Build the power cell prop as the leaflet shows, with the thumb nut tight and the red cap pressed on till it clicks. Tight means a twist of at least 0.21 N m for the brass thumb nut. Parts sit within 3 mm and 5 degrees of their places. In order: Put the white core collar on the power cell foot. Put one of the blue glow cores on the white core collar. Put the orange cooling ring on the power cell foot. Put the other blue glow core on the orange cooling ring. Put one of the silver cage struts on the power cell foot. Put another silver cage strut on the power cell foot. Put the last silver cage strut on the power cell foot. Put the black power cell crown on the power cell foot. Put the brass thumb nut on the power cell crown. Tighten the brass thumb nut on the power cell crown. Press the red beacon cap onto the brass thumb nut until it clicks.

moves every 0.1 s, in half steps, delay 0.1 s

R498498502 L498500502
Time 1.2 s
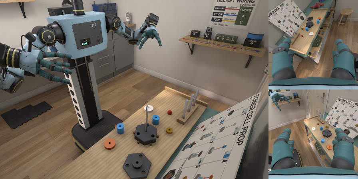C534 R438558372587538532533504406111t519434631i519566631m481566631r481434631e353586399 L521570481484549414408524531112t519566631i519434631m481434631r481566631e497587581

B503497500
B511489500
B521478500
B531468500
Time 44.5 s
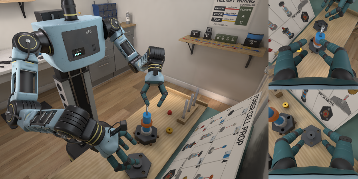C534 R495612323565575507512500401052t519466631i519534631m481534631r481466631e395594355 L520598374492569428401500511031t519523631i519476631m481476631r481524631e503600476

L617478558488516503500t500493498i500511497m500510497r500490497
L618480550488514501500t500502502i500497502m500496502r500504502
L617484542490512501500t500502501
L610488532492510501500
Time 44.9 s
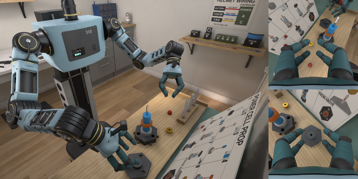C534 R495612323565575507512500401052t519466631i519534631m481534631r481466631e395594355 L540595384483563424402500521018t519518630i519484629m481484629r481516629e510596481

L589496518494508499500
L560504503t500501500i500498500
L530506497
L510504497
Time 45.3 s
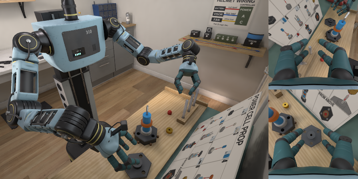C534 R495612323565575507512500401052t519466631i519534631m481534631r481466631e395594355 L557594388478560423404500527027t519522631i519479631m481478631r481522631e516588479

L502500500
hold
hold
L497506494i500501500m500501500r500499500
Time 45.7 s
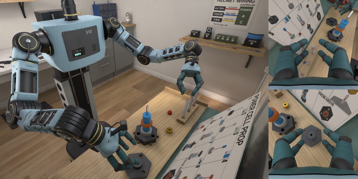C534 R495612323565575507512500401052t519466631i519534631m481534631r481466631e395594355 L558594387479560423404500527028t519522631i519478631m481478631r481522631e517587478

L493514485t500496499i500507498m500507498r500493498
L492522479t500497500i500503500m500502500r500498500
L492526475t500495499i500508498m500508498r500492498
L492526477500498500500t500501500i500499500m500499500r500501500
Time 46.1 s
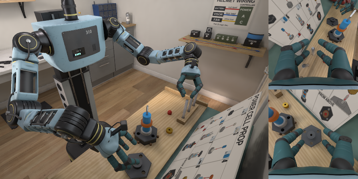C534 R495612323565575507512500401052t519466631i519534631m481534631r481466631e395594355 L558597385479560423404500527021t519519631i519482630m481482631r481518631e516588477

L492522479t500501501i500498501m500498501r500502501
L493514489
L496506496500500500500
hold
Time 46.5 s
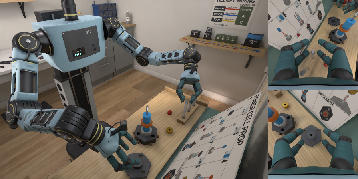C534 R495612323565575507512500401052t519466631i519534631m481534631r481466631e395594355 L557601381479560423403500526023t519520631i519481631m481481631r481519631e515588475

hold
hold
Lt500494500i500506500m500506500r500494500
hold
Lt500494500i500506500m500506500r500494500
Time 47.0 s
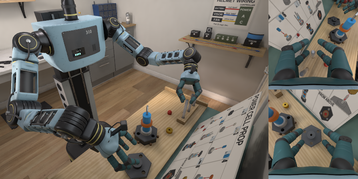C534 R495612323565575507512500401052t519466631i519534631m481534631r481466631e395594355 L557601381479560423404500526018t519517632i519483631m481483632r481517631e515588475

Lt500494500i500506500m500506500r500494500
Lt500496498i500505498m500505498r500495498
Lt500494497i500509496m500510496r500490496
Lt500499500i500501500m500503499r500497499
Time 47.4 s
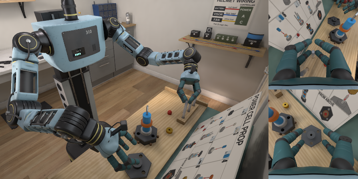C534 R495612323565575507512500401052t519466631i519534631m481534631r481466631e395594355 L557601381479560423404500526004t519510630i519490631m481488631r481513631e515588475

Lm500503500r500497500
L498492502
L498480502m500504500r500496500
L498462502r500495499
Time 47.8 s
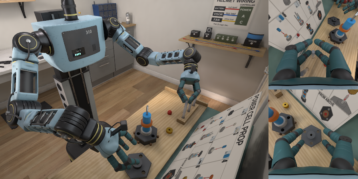C534 R495612323565575507512500401052t519466631i519534631m481534631r481466631e395594355 L557601381479560423404500526003t519510631i519490631m481488632r481513632e515588475

L494446501m500505498
L480432502500504500500r500494498
L458426500500512500500m500506498
L432424496500520500500m500506498
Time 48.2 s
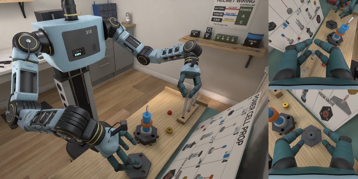C534 R495612323565575507512500401052t519466631i519534631m481534631r481466631e395594355 L555591381478560423404500527004t519510631i519490631m481488632r481512632e516586474

L406430492500526500500r500493497
L389442486500530500500m500507497
L377454481500532502500r500492497
L374466475500534502500r500492497
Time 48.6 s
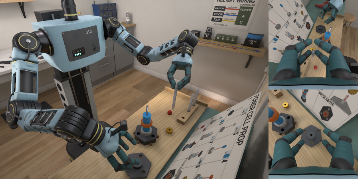C534 R495612323565575507512500401052t519466631i519534631m481534631r481466631e395594355 L539580379468561427409501541004t519510631i519490631m481488632r481512632e516585472

L372476469500534502500m500507497r500492496
L373488463500534500500m500508497
L375496457500534500500r500491496
L382508450500534502500
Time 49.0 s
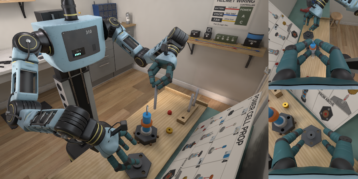C534 R495612323565575507512500401052t519466631i519534631m481534631r481466631e395594355 L517576374454561435419500558004t519510631i519490631m481488632r481512631e512586466

L390520444498532502500m500509496
L411534442498528502500r500490496
L437544444498524500500
L470552451500520500500m500510496
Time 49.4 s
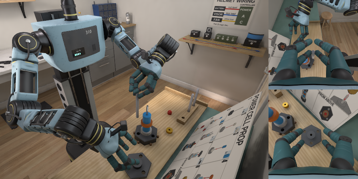C534 R495612323565575507512500401052t519466631i519534631m481534631r481466631e395594355 L499580364442560445431500572004t519510631i519490631m481488631r481512631e507585457

L499556460500514500500r500489496
L520552474500508500500
L529542486
L526528496m500511496r500488495
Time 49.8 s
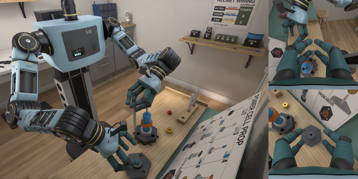C534 R495612323565575507512500401052t519466631i519534631m481534631r481466631e395594355 L498590357437560450437499578004t519510631i519490631m481488631r481512631e504582451

hold
hold
L500500502
Lm500512496r500487495
hold
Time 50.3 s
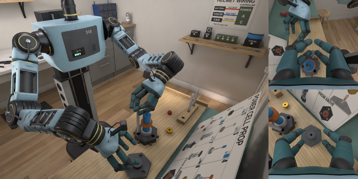C534 R495612323565575507512500401052t519466631i519534631m481534631r481466631e395594355 L501592356438560450437500578004t519510631i519490631m481488631r481512631e504581451

Lm500512495
Lm500513495r500486495
L500500504r500486494
L501504506
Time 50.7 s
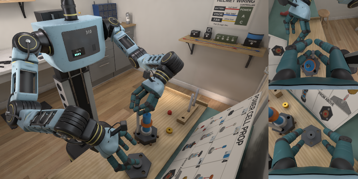C534 R495612323565575507512500401052t519466631i519534631m481534631r481466631e395594355 L501592356438560450437500578004t519510631i519490631m481489632r481512632e504581451

L503510506m500513494
L501514506m500514494
L500516504r500485493
L500518504
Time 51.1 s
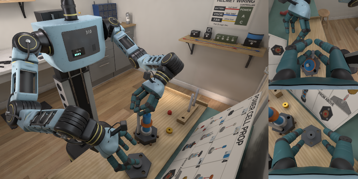C534 R495612323565575507512500401052t519466631i519534631m481534631r481466631e395594355 L501594357438560450437500578004t519510631i519490631m481489632r481511632e504581451

L500518504
L500518504m500515493
L498516504
Lr500484493
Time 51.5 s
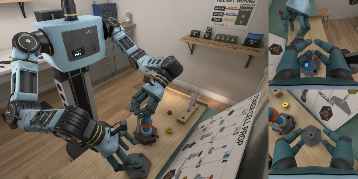C534 R495612323565575507512500401052t519466631i519534631m481534631r481466631e395594355 L501597357438560450437500578004t519510631i519490631m481489632r481511632e503583452

hold
Lm500515493r500484492
hold
Lm500516493
Lr500483492
Lm500516492
hold
L500498504m500517492
hold
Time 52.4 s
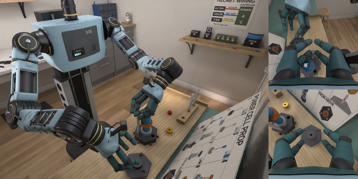C534 R495612323565575507512500401052t519466631i519534631m481534631r481466631e395594355 L501599357438560450437500578004t519510631i519490631m481489631r481511631e503583452

hold
Lt500510500i500490500m500507494r500492493
Lt500511500i500489500m500504494r500495494
Lm500502495r500497494
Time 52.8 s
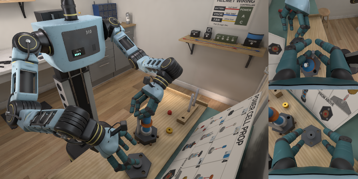C534 R495612323565575507512500401052t519466631i519534631m481534631r481466631e395594355 L501599357438560450437500578012t519515631i519486631m481488630r481512630e503583452

L500500504m500501496r500498496
Lm500500498r500500498
Lm500498500r500502500
Lm500497501r500503501
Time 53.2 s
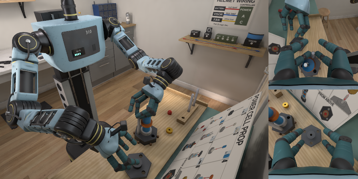C534 R495612323565575507512500401052t519466631i519534631m481534631r481466631e395594355 L501599357438560450437500578025t519521631i519479631m481487627r481513627e503583452

Lm500496502r500504502
Lm500494503r500506503
Lm500495503r500506503
Lm500496502
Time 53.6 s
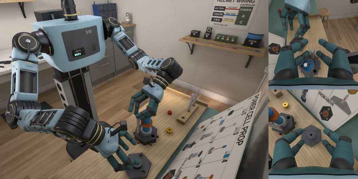C534 R495612323565575507512500401052t519466631i519534631m481534631r481466631e395594355 L501599357438560450437500578025t519521631i519479631m481482629r481517629e503583452

hold
hold
L498482502
L500464500500494500500
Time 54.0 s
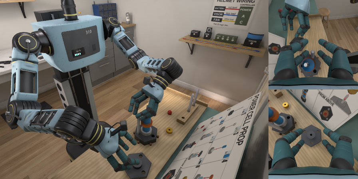C534 R495612323565575507512500401052t519466631i519534631m481534631r481466631e395594355 L501599357438560450437500578025t519521631i519479631m481480631r481520631e503583452

L506442501500484500500
L514432503498472500500
L527432512498464500500
L536440521498458500500
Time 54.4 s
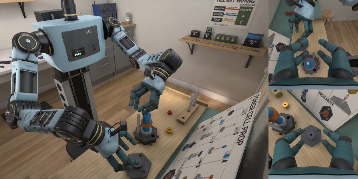C534 R495612323565575508512500401052t519466631i519534631m481534631r481466631e395594355 L503589356444560443429500570025t519521631i519479631m481479631r481520631e504583453

L548452530500456500500
L553464537500454500500e520520544
L557474541500454500500
L559482543498454500500
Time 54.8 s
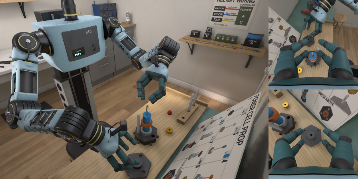C534 R495612323565575508512500401052t519466631i519534631m481534631r481466631e395594355 L511581361461561430413500549026t519521631i519479631m481479631r481520631e507586459

L558490545498456502500
L558496547500456502500t500501500i500499500m500498500r500502500
L558500547500454500500
L558502547500454500500
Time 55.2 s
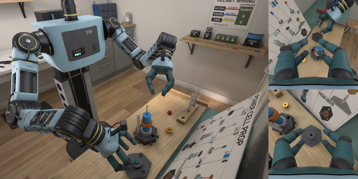C534 R495612323565575508512500401052t519466631i519534631m481534631r481466631e395594355 L522580368481560422403500523026t519521631i519479631m481479631r481521631e509591468

L558504547500454500500
L556508547500454500500
L556510547500454500500
L556512547500454500500
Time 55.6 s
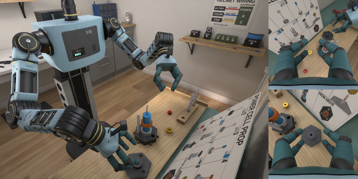C534 R495612323565575507512500401052t519466631i519534631m481534631r481466631e395594355 L533581376504560420400500495027t519522631i519478631m481478631r481522631e509595475

L556514547500454500500
L554516547500454498500
L554516547500454498500
L554520547500454500500
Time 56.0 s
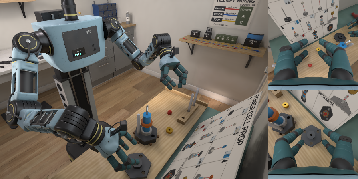C534 R495612323565575507512500401052t519466631i519534631m481534631r481466631e395594355 L544583384526560424405500468027t519522631i519478631m481478631r481522631e508598481

L554524547500454500500
L554526545500454500500
L555530543502454500500
L557534541502458500500
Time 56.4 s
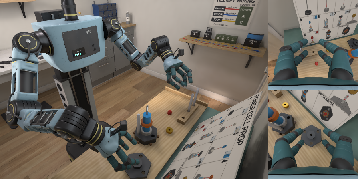C534 R495612323565575507512500401052t519466631i519534631m481534631r481466631e395594355 L554587392545559433418499443027t519522631i519478631m481478631r481522631e506601484

L549538532502470500500
L540534522500482498500
L523524512
hold
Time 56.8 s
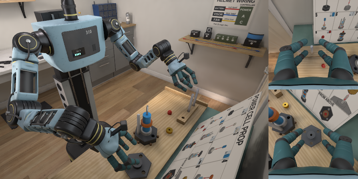C534 R495612323565575507512500401052t519466631i519534631m481534631r481466631e395594355 L563594397556560442428500430027t519522631i519478631m481478631r481522631e504603486

hold
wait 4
L498498500
hold
hold
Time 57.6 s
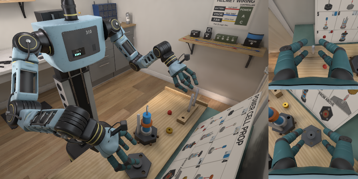C534 R495612323565575507512500401052t519466631i519534631m481534631r481466631e395594355 L564594397556560443429500430027t519522631i519478631m481478631r481522631e503603486

hold
L504506496t500498500i500502500m500503500r500497500
L511516489t500496499i500505499m500504499r500495499e506494495
L515524483t500498500i500502500m500503500r500498500
L520526482t500497499i500504499m500503499r500497499
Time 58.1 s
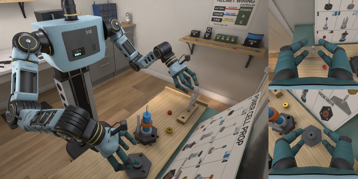C534 R495612323565575507512500401052t519466631i519534631m481534631r481466631e395594355 L564596396556560443429500430024t519520631i519480631m481479631r481520631e504603486

L517526483t500501500i500499500m500498500r500501500
L515522487500500500500m500500501r500500501
L509514493t500501501
hold
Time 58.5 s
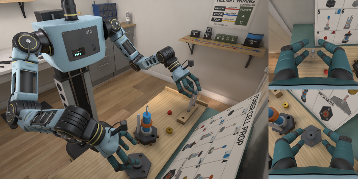C534 R495612323565575507512500401052t519466631i519534631m481534631r481466631e395594355 L568600393556560443429500430022t519519631i519481631m481480630r481519630e504602484

hold
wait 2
Lt500494500i500504501m500505500r500494500
hold
Lt500494500i500504500m500505500r500494500
